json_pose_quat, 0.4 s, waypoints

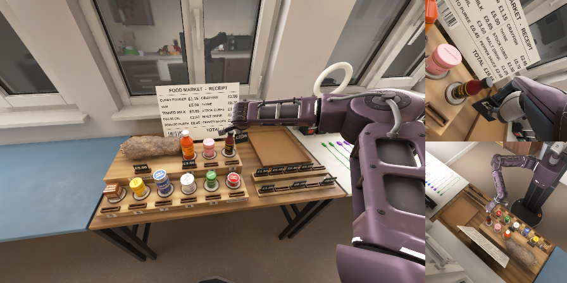R 594 -194 238, 6 -33 -94, 100 0 7, 0, tips 12 32 104, 20 44 106, 5 45 105, -9 35 47, -18 35 43. Base. Head -8 40. Camera 135 -14 611, 75 -10 -65, -13 -99 0
{"arm": {"position": [0.594, -0.194, 0.238], "rotation": [0.140, 0.700, 0.694, -0.094], "gripper": 0.000, "thumb": [0.012, 0.032, 0.104], "index": [0.020, 0.044, 0.106], "middle": [0.005, 0.045, 0.105], "ring": [-0.009, 0.035, 0.047], "little": [-0.018, 0.035, 0.043]}, "base": [0.000, 0.000, 0.000], "head": [-0.131, 0.706]}

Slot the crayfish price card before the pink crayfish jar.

{"arm": {"position": [0.574, -0.076, 0.211], "rotation": [0.149, 0.697, 0.693, -0.104], "thumb": [0.014, 0.046, 0.099], "index": [0.018, 0.035, 0.103], "middle": [0.004, 0.038, 0.102], "ring": [-0.008, 0.035, 0.048], "little": [-0.018, 0.034, 0.043]}}
